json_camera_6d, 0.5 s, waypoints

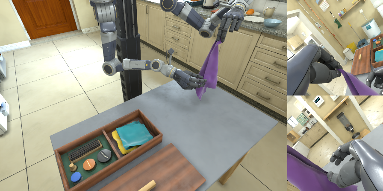R 289 -79 794, 98 9 17, 7 64 -76, 22, tips 15 28 124, 24 65 125, 6 66 125, -10 40 66, -21 39 59. L 333 -246 688, -27 94 22, 48 -6 87, 0, tips 15 -44 125, 24 -52 126, 6 -48 126, -10 -43 56, -22 -42 51. Base. Camera 654, -3 -76 -65
{"right": {"position": [0.289, -0.079, 0.794], "rotation": [0.176, -0.762, -0.624, 0.069, 0.642, -0.764], "gripper": 0.022, "thumb": [0.015, 0.028, 0.124], "index": [0.024, 0.065, 0.125], "middle": [0.006, 0.066, 0.125], "ring": [-0.010, 0.040, 0.066], "little": [-0.021, 0.039, 0.059]}, "left": {"position": [0.333, -0.246, 0.688], "rotation": [-0.833, -0.340, 0.437, 0.484, -0.061, 0.873], "gripper": 0.000, "thumb": [0.015, -0.044, 0.125], "index": [0.024, -0.052, 0.126], "middle": [0.006, -0.048, 0.126], "ring": [-0.010, -0.043, 0.056], "little": [-0.022, -0.042, 0.051]}, "base": [0.000, 0.000, 0.000]}

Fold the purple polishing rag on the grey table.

{"right": {"position": [0.302, -0.078, 0.796], "rotation": [0.178, -0.761, -0.624, 0.068, 0.642, -0.763], "gripper": 0.022, "thumb": [0.015, 0.028, 0.125], "index": [0.024, 0.065, 0.125], "middle": [0.006, 0.066, 0.125], "ring": [-0.010, 0.040, 0.066], "little": [-0.021, 0.039, 0.059]}, "left": {"position": [0.332, -0.246, 0.688], "rotation": [-0.832, -0.340, 0.438, 0.484, -0.061, 0.873], "gripper": 0.000, "thumb": [0.016, -0.059, 0.119], "index": [0.022, -0.044, 0.123], "middle": [0.005, -0.041, 0.122], "ring": [-0.010, -0.043, 0.056], "little": [-0.021, -0.041, 0.051]}, "base": [0.000, 0.000, 0.000]}
